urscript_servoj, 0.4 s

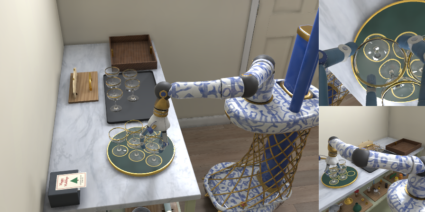R joints -54 75 -81 72 86 80 51, 644 226 115, 17 18 -97, 36 -93 -11, 72, tips 0 -32 146, 44 24 147, -44 24 147. Torso joints 586. Camera 923 1262 1135, -22 -77 -60, -96 26 1
servoj([-0.9354, 1.3057, -1.4103, 1.2630, 1.4979, 1.3986, 0.8892])
rq_move(125)
set_thumb([0.000, -0.032, 0.146])
set_index([0.044, 0.024, 0.147])
set_middle([-0.044, 0.024, 0.147])
set_torso([0.586])

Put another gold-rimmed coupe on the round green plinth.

servoj([-0.9348, 1.3072, -1.4092, 1.2613, 1.4984, 1.3977, 0.8900])
rq_move(95)
set_thumb([0.000, -0.047, 0.147])
set_index([0.052, 0.029, 0.147])
set_middle([-0.052, 0.029, 0.147])
